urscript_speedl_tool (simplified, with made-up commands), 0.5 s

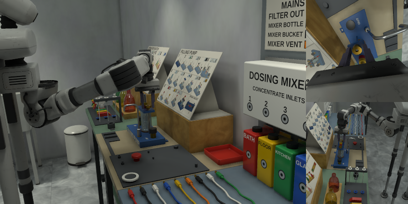R -40 324 1322, 0 100 -1, -99 0 -13, 36. Base. Camera 485, -1 23 97, 100 5 0

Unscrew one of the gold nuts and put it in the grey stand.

speedl(in_tool([-0.001, 0.000, 0.000, 0.00, 0.00, 2.13]), a=5)
rq_move(172)
set_base([0.000, 0.000, 0.000])
